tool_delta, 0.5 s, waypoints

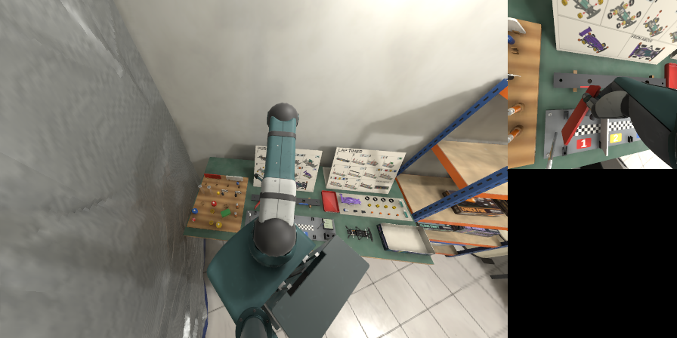R 57 928 446, -44 77 -46, 57 63 52, 0, tips 41 67 109, 20 46 120, 4 48 120. Base. Camera 1053, 0 81 59, 100 0 0

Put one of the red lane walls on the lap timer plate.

R469461566501463455500t495502500i500499500m501500500 B500500500
